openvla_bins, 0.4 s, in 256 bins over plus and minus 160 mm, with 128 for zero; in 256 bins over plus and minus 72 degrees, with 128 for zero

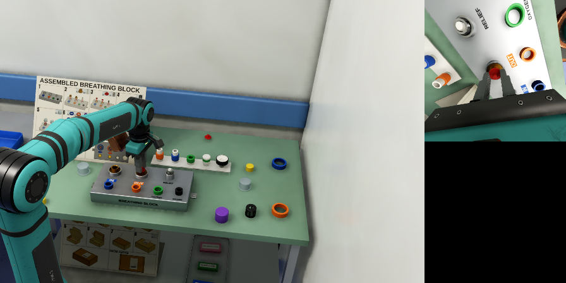R -248 87 1533, -5 82 57, -35 52 -78, 22. Base. Camera 1845, 5 -82 -57

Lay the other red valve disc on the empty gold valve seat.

139 108 117 128 126 126 51 128 128 128
